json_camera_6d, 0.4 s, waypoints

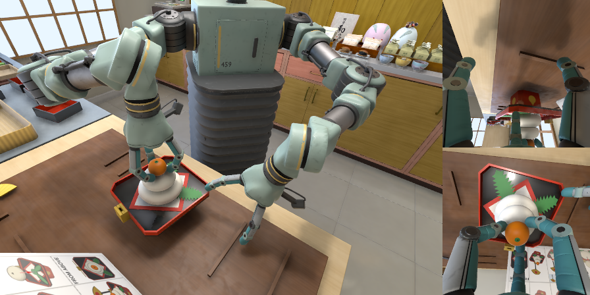R -148 48 494, -5 78 63, 49 57 -66, 37, tips 0 -26 146, 29 9 146, -15 18 145. L 41 141 538, -44 60 67, 14 78 -61, 142, tips 0 82 147, 71 -41 147, -71 -42 146. Base. Camera 515, 5 -77 -63
{"right": {"position": [-0.148, 0.048, 0.494], "rotation": [0.870, -0.275, 0.409, 0.490, 0.566, -0.663], "gripper": 0.037, "thumb": [0.000, -0.026, 0.146], "index": [0.029, 0.009, 0.146], "middle": [-0.015, 0.018, 0.145]}, "left": {"position": [0.041, 0.141, 0.538], "rotation": [0.885, 0.177, 0.430, 0.139, 0.783, -0.607], "gripper": 0.142, "thumb": [0.000, 0.082, 0.147], "index": [0.071, -0.041, 0.147], "middle": [-0.071, -0.042, 0.146]}, "base": [0.000, 0.000, 0.000]}

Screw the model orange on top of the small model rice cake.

{"right": {"position": [-0.148, 0.043, 0.490], "rotation": [0.653, -0.447, 0.611, 0.755, 0.440, -0.486], "gripper": 0.055, "thumb": [0.000, -0.035, 0.146], "index": [0.032, 0.017, 0.146], "middle": [-0.029, 0.019, 0.146]}, "left": {"position": [0.041, 0.141, 0.538], "rotation": [0.895, 0.173, 0.412, 0.134, 0.776, -0.617], "gripper": 0.142, "thumb": [0.000, 0.082, 0.147], "index": [0.071, -0.041, 0.147], "middle": [-0.068, -0.041, 0.148]}, "base": [0.000, 0.000, -0.001]}
